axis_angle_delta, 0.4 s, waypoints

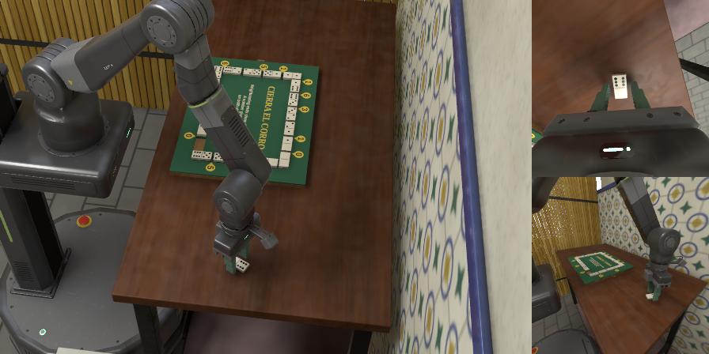R 490 -243 22, 0 0 -100, -43 -90 0, 38. Base. Camera 659 -1175 1373, -8 66 -75, 99 13 1

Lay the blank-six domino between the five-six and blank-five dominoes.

position: 0.0 0.0 -0.4; rotation: -0.57 -0.72 0.40 0.1; gripper: 1.5
base: 0.0 0.0 0.0
